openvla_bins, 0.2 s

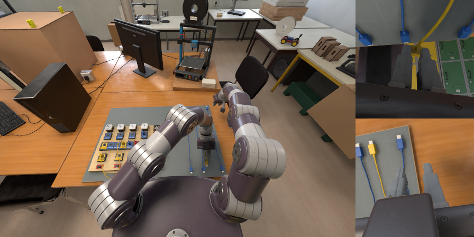R 276 -105 880, -1 22 98, 100 -3 2, 27. L 162 232 701, 7 98 19, 97 -2 -22, 14. Base. Camera 767, 0 -62 -79

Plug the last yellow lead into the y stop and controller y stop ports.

108 126 143 126 128 128 72 116 122 128 140 154 131 0 128 128 128
